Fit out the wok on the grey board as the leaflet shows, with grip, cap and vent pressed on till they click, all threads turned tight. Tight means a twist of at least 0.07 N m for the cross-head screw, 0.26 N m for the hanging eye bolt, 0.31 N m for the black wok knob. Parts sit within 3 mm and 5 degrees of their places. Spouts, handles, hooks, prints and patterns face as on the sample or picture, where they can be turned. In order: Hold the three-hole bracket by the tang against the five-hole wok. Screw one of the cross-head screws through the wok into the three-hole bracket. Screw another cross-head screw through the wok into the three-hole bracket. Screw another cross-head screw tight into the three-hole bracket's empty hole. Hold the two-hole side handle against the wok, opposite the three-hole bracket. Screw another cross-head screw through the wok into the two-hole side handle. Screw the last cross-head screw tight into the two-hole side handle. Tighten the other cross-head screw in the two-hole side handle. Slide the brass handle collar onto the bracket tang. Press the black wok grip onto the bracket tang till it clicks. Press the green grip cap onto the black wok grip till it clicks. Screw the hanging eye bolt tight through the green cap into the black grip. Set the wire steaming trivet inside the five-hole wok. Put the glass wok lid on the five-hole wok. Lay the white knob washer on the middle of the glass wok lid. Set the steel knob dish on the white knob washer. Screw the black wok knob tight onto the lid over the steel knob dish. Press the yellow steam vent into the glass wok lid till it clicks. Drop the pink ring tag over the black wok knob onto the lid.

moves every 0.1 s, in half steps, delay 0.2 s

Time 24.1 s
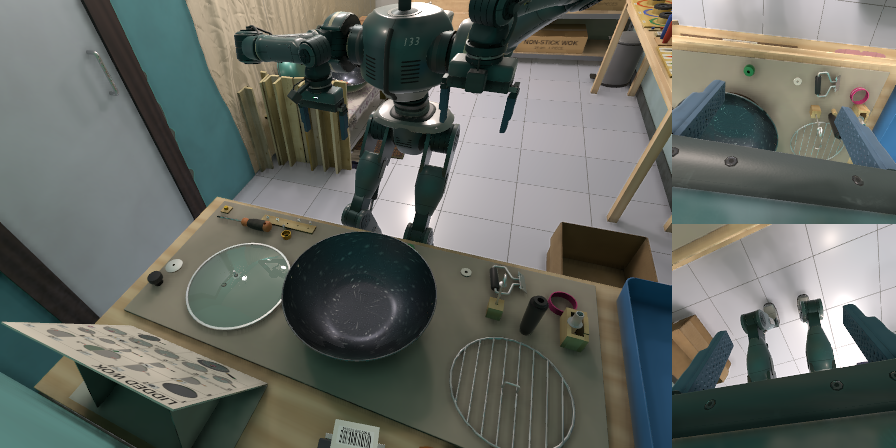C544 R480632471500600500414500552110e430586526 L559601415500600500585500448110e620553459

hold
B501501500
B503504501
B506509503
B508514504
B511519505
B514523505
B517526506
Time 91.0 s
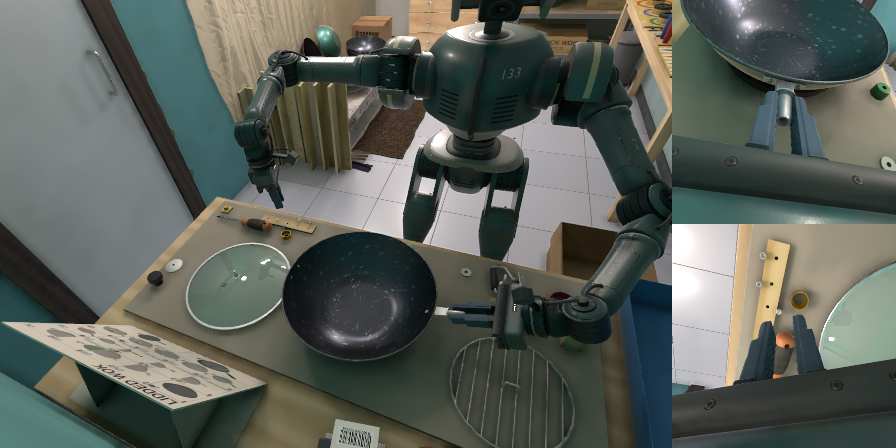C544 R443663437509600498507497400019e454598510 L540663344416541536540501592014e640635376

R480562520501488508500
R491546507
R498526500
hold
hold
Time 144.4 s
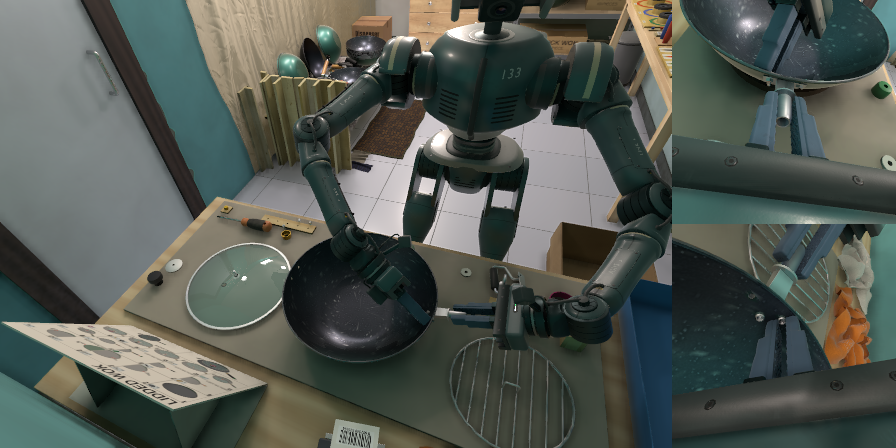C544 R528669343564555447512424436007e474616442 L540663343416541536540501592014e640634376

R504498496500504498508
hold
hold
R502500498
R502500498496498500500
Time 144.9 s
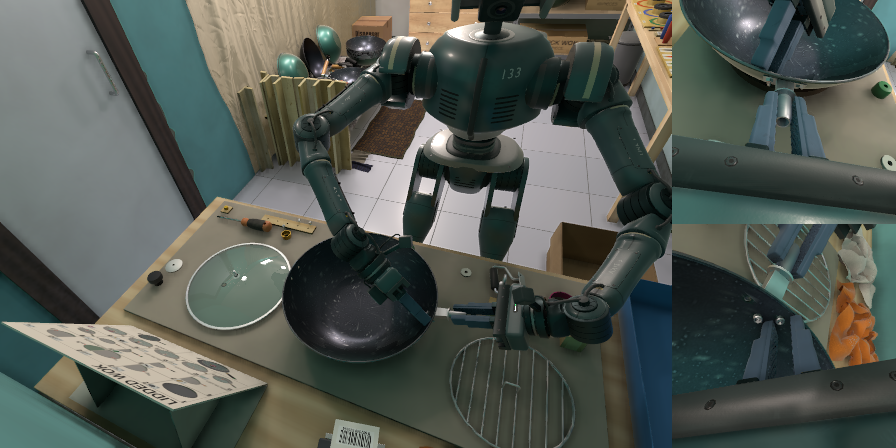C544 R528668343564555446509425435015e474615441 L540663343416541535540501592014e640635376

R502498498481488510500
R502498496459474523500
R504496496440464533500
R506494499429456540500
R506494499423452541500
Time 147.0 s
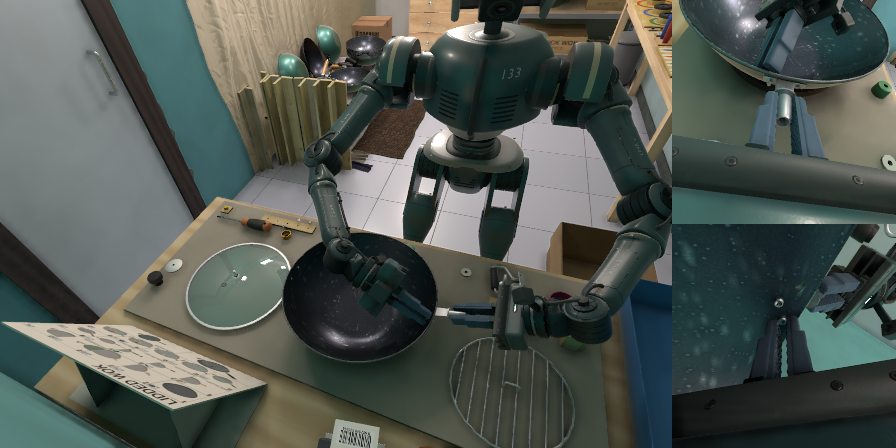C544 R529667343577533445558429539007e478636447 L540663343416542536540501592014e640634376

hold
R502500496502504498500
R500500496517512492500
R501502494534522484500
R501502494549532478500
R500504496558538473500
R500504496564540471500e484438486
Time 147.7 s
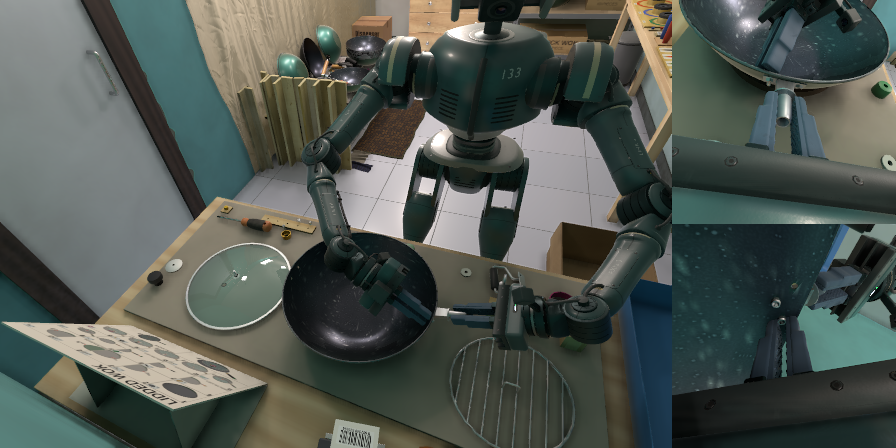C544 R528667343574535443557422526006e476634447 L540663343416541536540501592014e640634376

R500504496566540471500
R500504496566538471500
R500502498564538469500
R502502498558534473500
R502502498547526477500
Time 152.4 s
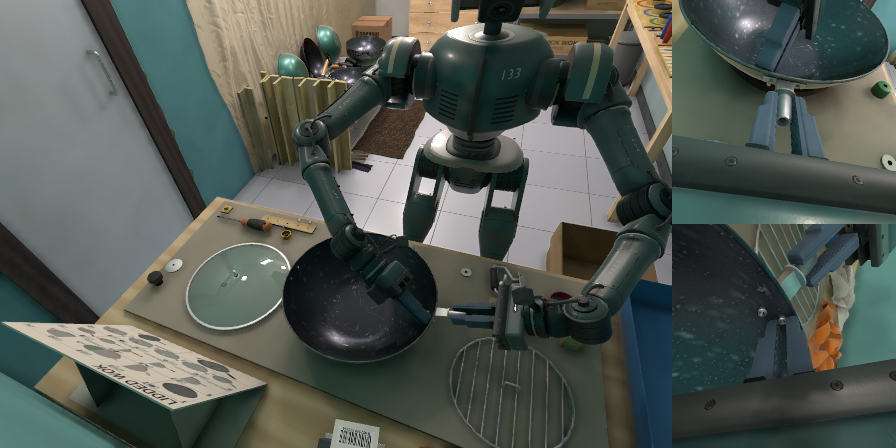C544 R528668343565552444533415459007e473619443 L540663343416541536540501592014e640635376

hold
hold
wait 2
R496498502
R487488507
R474476517
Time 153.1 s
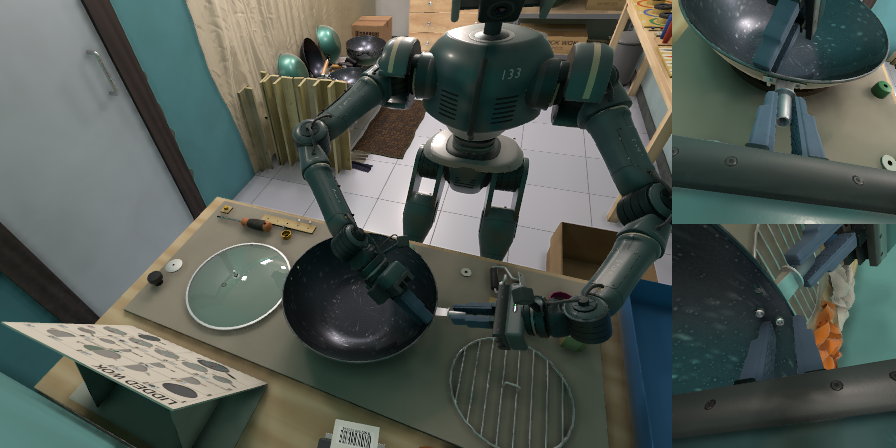C544 R528668343565552444532415458019e473619443 L540663343416541536540501592014e640635376

R460466530504500504500
R448460548509500509500
R438458567514500516500
R428464582518500520500
R423474590520500522500
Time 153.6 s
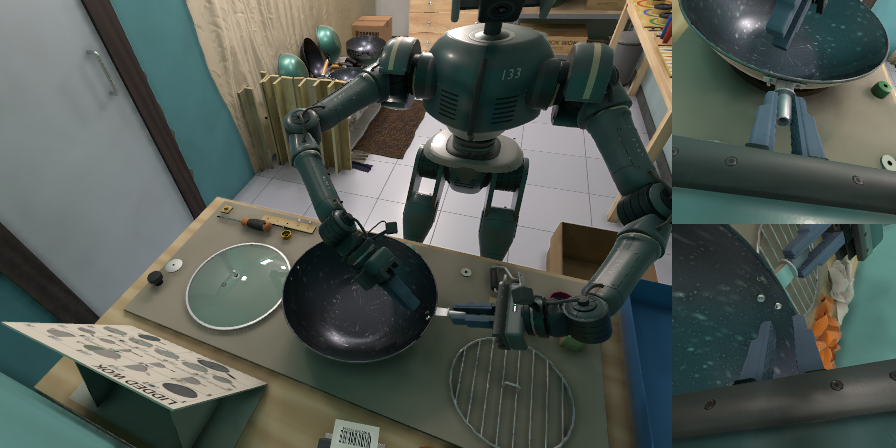C544 R520661349563555445534417456019e467612449 L540663343416542536540501592014e640635376

R421488593521500523500
R421496593521500523500
R420502595520500520500e480460570
R418504595520500520500e484468569
R418506595520500522500e486482571
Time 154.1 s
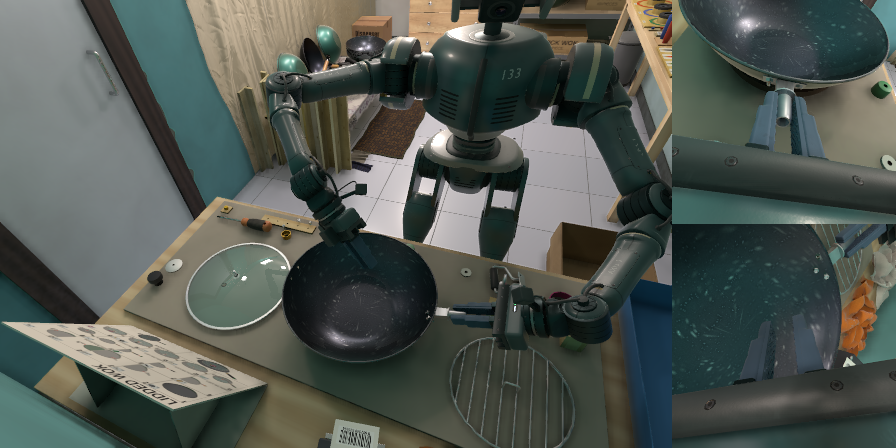C544 R500655372550575456549434443019e457596468 L540663343416542536540501592014e640635376

R418506595521500523500
R416506595522500521500
R416506595520500520500
R416508597520500522500
R416510597521500523500
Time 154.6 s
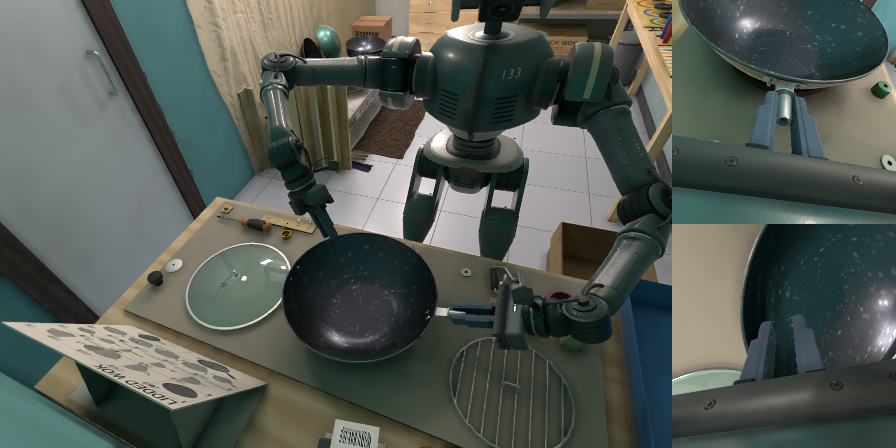C544 R479656397534589470559455433019e453592487 L540663343416542536540501592014e640634376

R418516595521500523500
R418524595521500523500
R421538591521500523500
R425554586520500522500
R439566569518500520500
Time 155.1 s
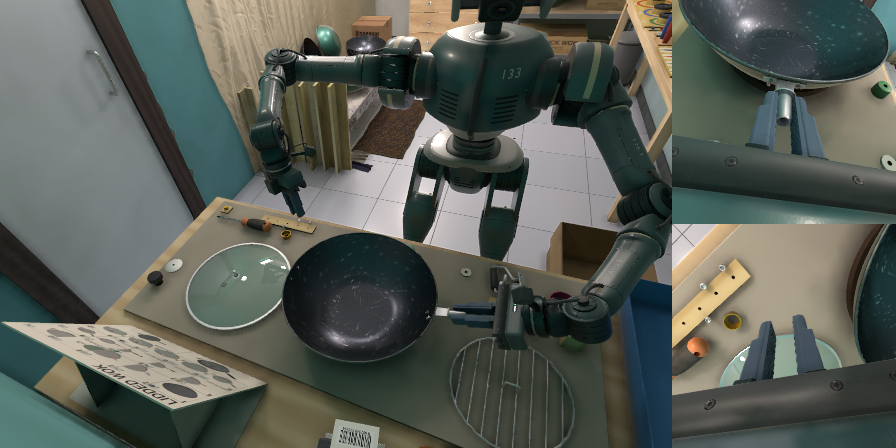C544 R457659422515598487565480427019e453595504 L540663343416542536540501592014e640634376

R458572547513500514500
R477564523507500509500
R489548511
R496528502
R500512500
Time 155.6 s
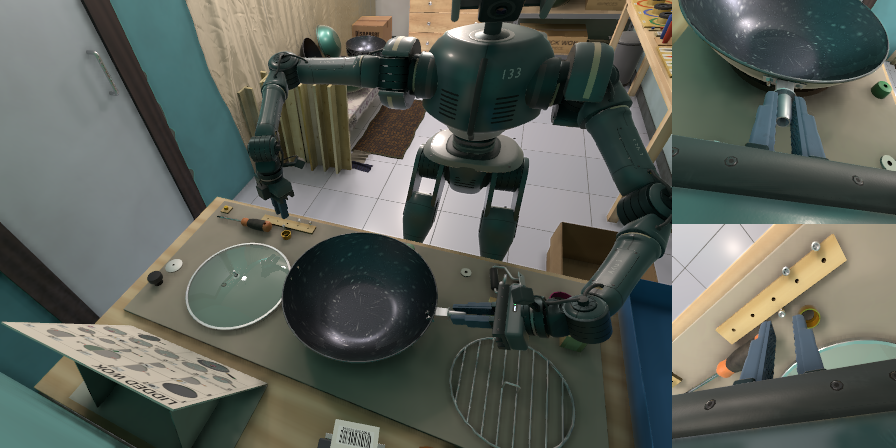C544 R444675438500600500567499426019e454600510 L540663343416542536540501592014e640634376

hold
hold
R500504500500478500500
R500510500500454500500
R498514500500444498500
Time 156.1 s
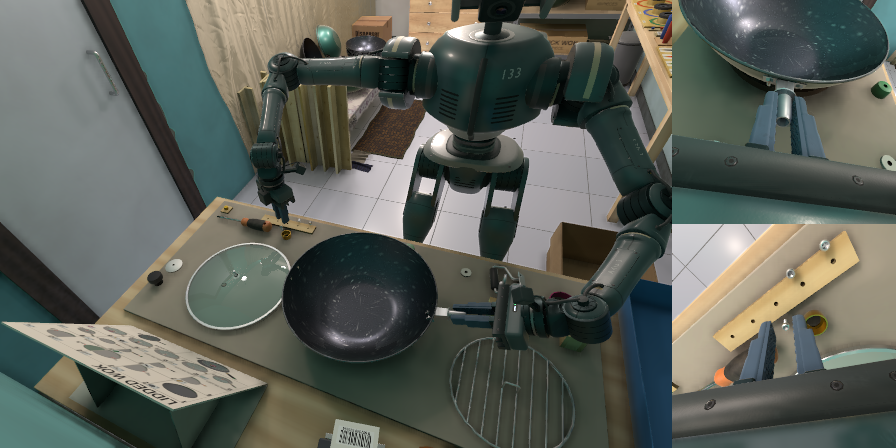C544 R443679438500600500567500426019e454601509 L540663343416542536540501592014e640634376

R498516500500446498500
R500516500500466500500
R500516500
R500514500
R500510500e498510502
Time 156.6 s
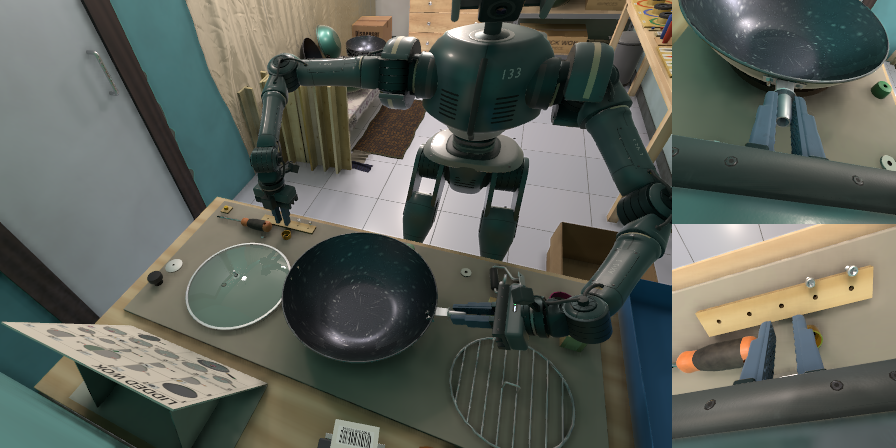C544 R443682438500600500591500459019e454601508 L540663343416542536540501592014e640634376

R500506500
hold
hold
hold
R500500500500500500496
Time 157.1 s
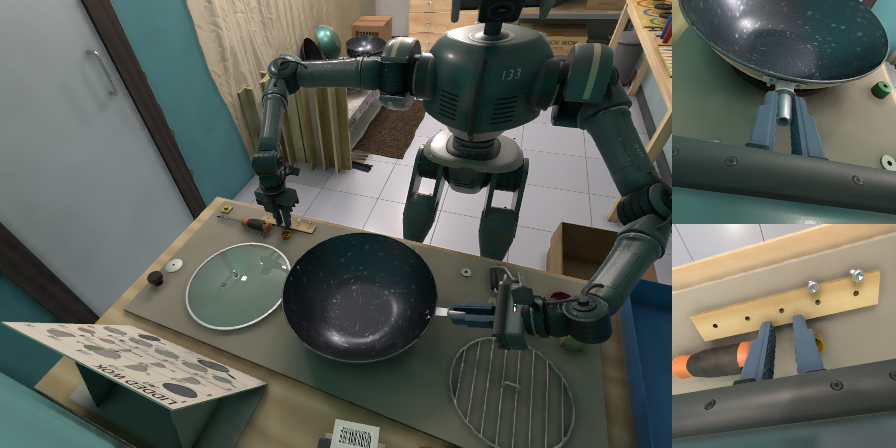C544 R443685439500600500591500459019e454603508 L540663343416542536540501592014e640635376

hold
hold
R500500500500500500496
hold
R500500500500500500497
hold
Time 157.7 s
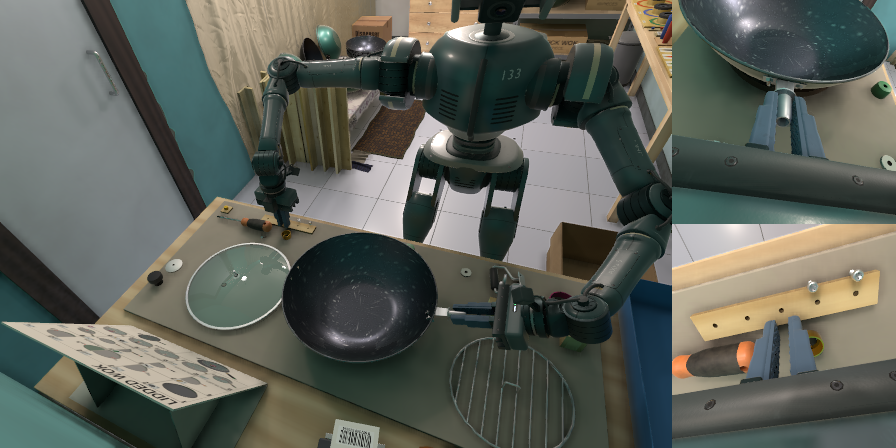C544 R443684438500600500591500459011e454603508 L540663343416542536540501592014e640635376

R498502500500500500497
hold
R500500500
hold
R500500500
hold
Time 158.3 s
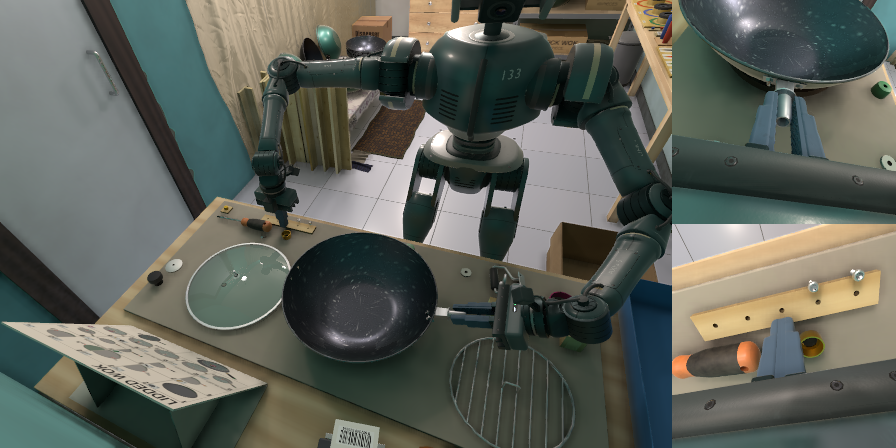C544 R443684438500600500591500459000e454603508 L540663343416542536540501592014e640635376

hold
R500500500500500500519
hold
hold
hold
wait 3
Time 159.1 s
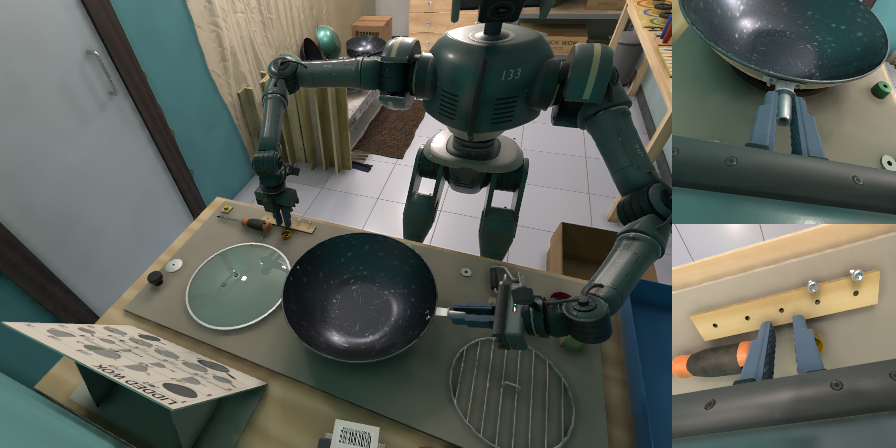C544 R443684438500600500591500459019e454603508 L540663343416542536540501592014e640635376

hold
R500494500
R498480500
R498470500
R500468500
R500476502
hold
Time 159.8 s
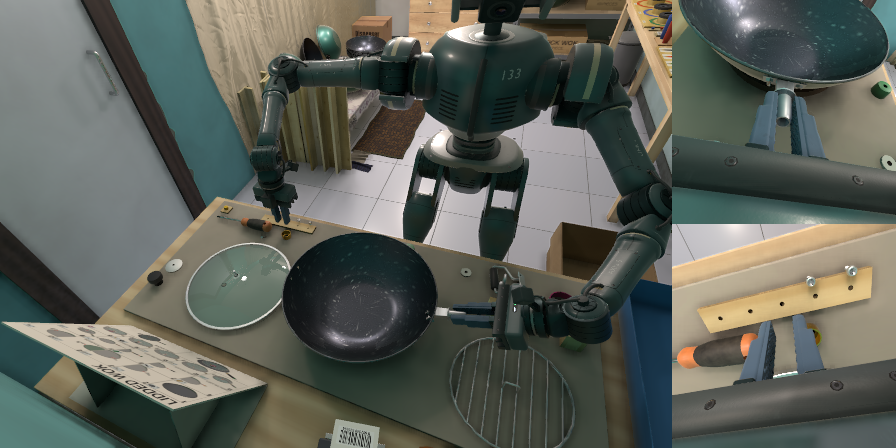C544 R443680438500600500591500459019e454602509 L540663343416542536540501592014e640635376

R500498500
hold
hold
R498502500500476500500
R498506500500454500500
R498508500500444500500
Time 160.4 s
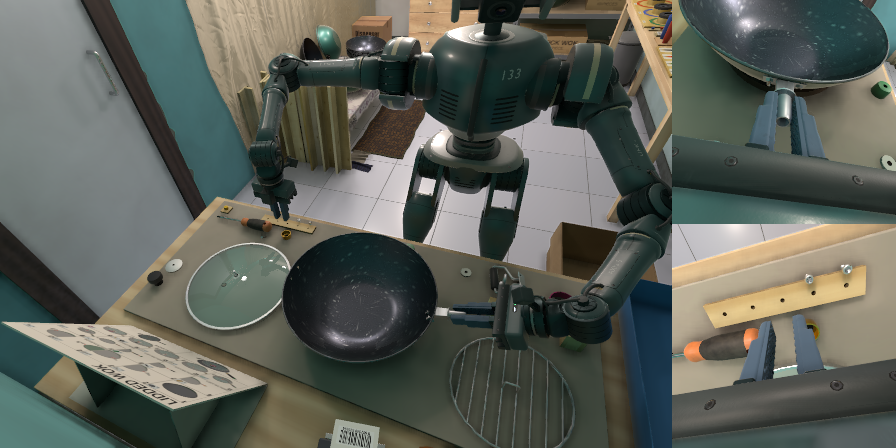C544 R443678439500600500592500461019e454602510 L540663343416542536540501592014e640635376

R498506502500446500500
R498502502500466500500
hold
hold
R496494500500518500500
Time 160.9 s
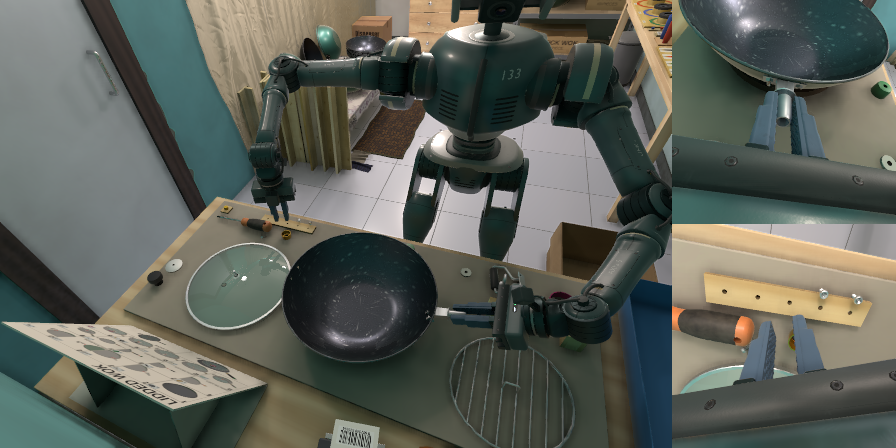C544 R443679439500600500600500500019e454602510 L540663343416542536540501592014e640635376

R490486499500538500500
R486478500500560500500
R482474500500574500500
R476476499500582500500
R472480501500586500500e500492496
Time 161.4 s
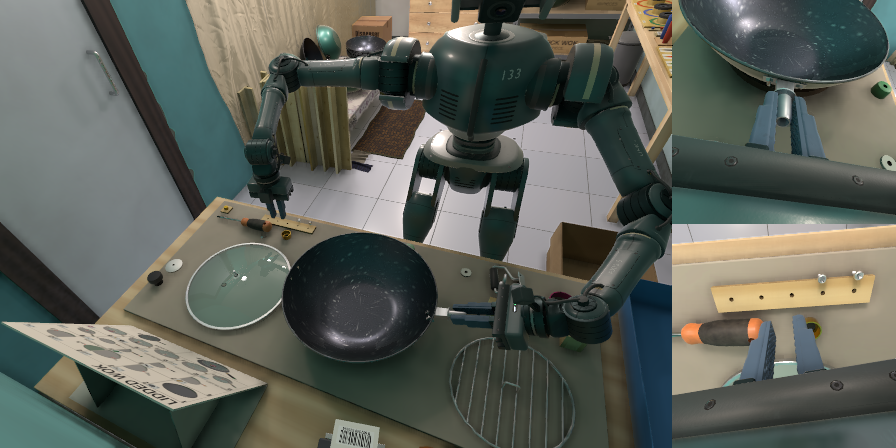C544 R440675439500600500595500468019e454602510 L540663343416542536540501592014e640635376

R470496500500588500500e499492494
R470510498500588500500e499496492
R474524499500584500500e497502488
R480528500500580500500e497502488
R486526500500566500500
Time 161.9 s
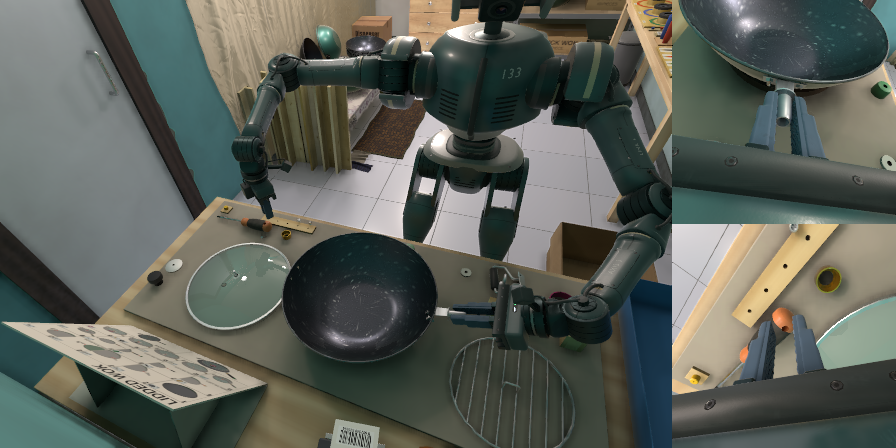C544 R433674439500600500543500410019e454601509 L540663343416542536540501592014e640634376

R490520501500548500500
R494512499500526500500
R496504500500510500500
hold
hold
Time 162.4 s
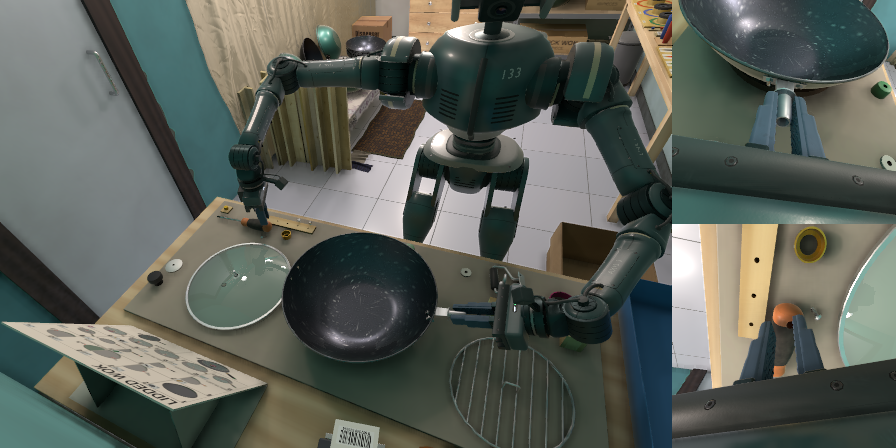C544 R430679439500600500500500400019e453602507 L540663343416542536540501592014e640634376

R515494512
R531486524500502500500
R548478538500504500500
R559476545500504500500
R566474552500504500500
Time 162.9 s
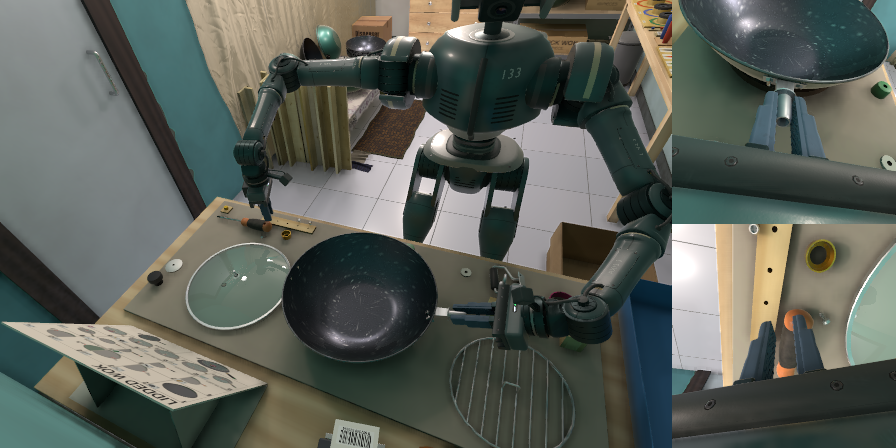C544 R434677442500600500498500400019e454602510 L540663343416542536540501592014e640634376

R565480550500504500500
R548504538
R528530521502502498500
R513536510
R504528502
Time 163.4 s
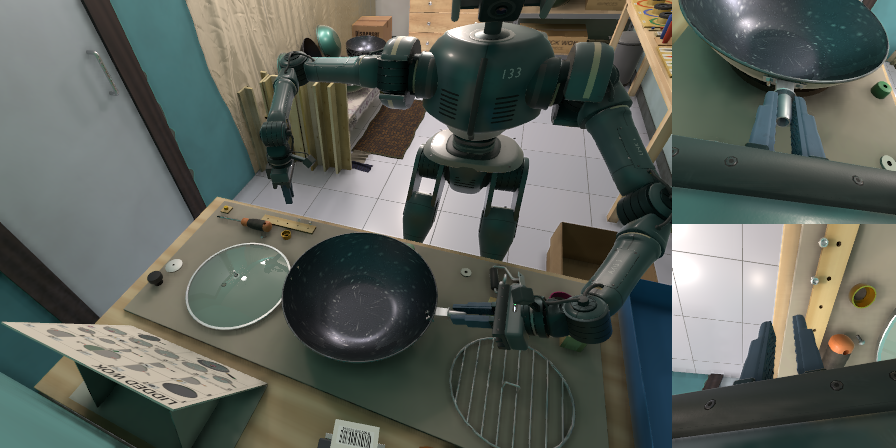C544 R449674453499600499495499400019e460606527 L540663343416542536540501592014e640634376

R500516500
hold
hold
hold
R515500512
R533500526
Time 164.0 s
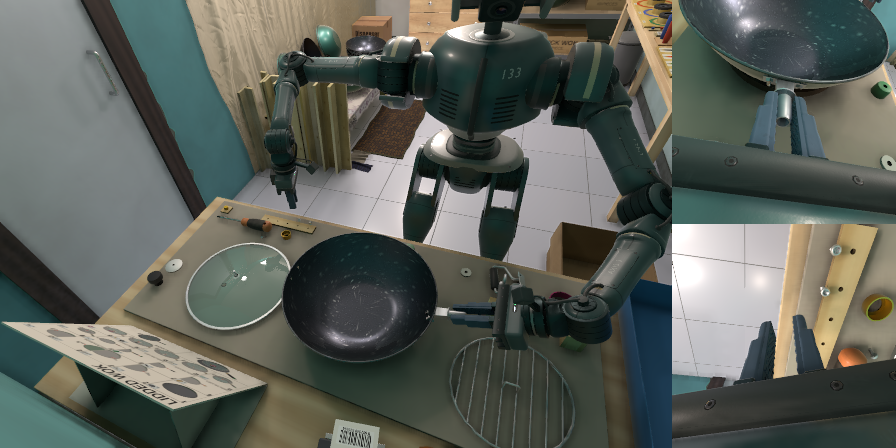C544 R450679454500600500495500400019e459606526 L540663343416542536540501592014e640634376

R552500540e527516547
R559500547e532522552
R556500541
R542502533
R522500517
